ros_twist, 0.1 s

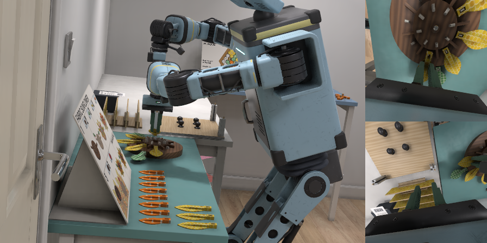R 404 -355 202, 0 0 -100, 1 100 0, 28. L 401 -146 60, 0 -1 -100, 100 0 0, 12. Base. Camera 513 1969 587, -10 -97 -22, -99 7 11

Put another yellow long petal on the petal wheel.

right_twist: {linear: {x: 0.000, y: 0.000, z: 0.000}, angular: {x: 0.00, y: 0.00, z: 0.00}}
right_gripper: {position: 0.028}
left_twist: {linear: {x: -0.007, y: -0.010, z: -0.020}, angular: {x: 0.00, y: 0.00, z: 0.00}}
left_gripper: {position: 0.007}
cmd_vel: {linear: {x: 0.000, y: 0.000}, angular: {z: 0.00}}
